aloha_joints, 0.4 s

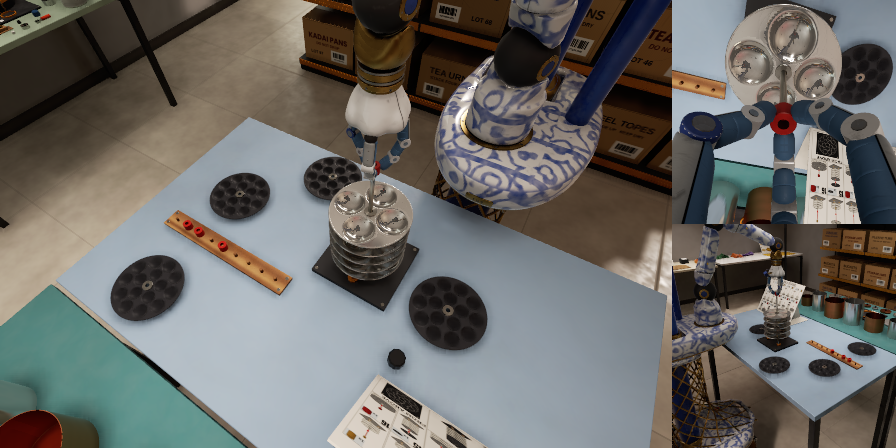R joints 28 8 9 110 -1 63 -93, 421 -130 1101, -1 1 -100, 26 97 0, 15, tips 0 -16 147, 13 7 147, -14 8 146. Torso joints 582. Base. Camera 798 46 1515, -48 -33 -82, -53 85 -3
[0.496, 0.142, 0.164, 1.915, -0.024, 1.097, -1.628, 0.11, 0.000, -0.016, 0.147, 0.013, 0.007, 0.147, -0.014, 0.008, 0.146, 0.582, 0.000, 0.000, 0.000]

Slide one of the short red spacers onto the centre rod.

[0.493, 0.169, 0.163, 1.952, -0.030, 1.034, -1.622, 0.00, 0.000, -0.007, 0.143, 0.003, -0.001, 0.141, -0.004, 0.003, 0.141, 0.582, 0.000, 0.000, 0.000]
